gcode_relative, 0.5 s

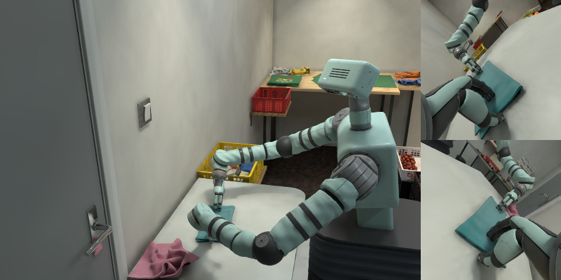R 565 -114 125, -1 14 -99, -8 99 14, 35, tips 12 16 104, 18 64 105, 3 63 105. L 533 101 125, 2 -15 -99, -12 98 -15, 35, tips 11 -16 104, 18 -63 105, 3 -63 105. Base. Camera 153 1308 997, 28 -89 -36, -96 -28 -3

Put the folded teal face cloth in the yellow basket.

T1 G91 G1 X0.2 Y3.2 Z-0.2 A0.0 B0.0 C0.0 S24.1
T1 M100 (thumb) 0.8 6.2 0.0
T1 M100 (index) 0.0 -6.3 0.0
T1 M100 (middle) 0.0 -5.1 -0.1
T2 G91 G1 X0.7 Y-2.8 Z-0.2 A0.0 B0.0 C0.0 S23.2
T2 M100 (thumb) 0.8 -6.1 0.4
T2 M100 (index) 0.0 7.0 -0.1
T2 M100 (middle) 0.1 5.2 -0.1
